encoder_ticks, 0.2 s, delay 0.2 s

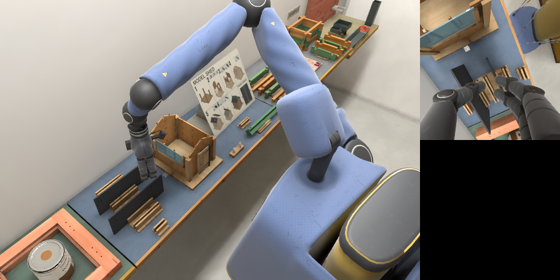R joints 129 2 -106 109 -61 34 40, 554 206 168, -4 2 -100, -94 33 4, 17, tips 0 -20 176, 15 19 178, -15 19 178. Torso joints 507. Base. Camera -148 535 1066, 53 -47 -70, -65 -76 2
3518,2071,842,3293,1358,2433,2502,17,0,-20,176,15,19,178,-15,19,178,507,0,0,2048

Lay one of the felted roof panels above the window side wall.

3529,2016,842,3265,1379,2450,2330,17,0,-20,176,15,19,178,-15,18,178,507,0,0,2048
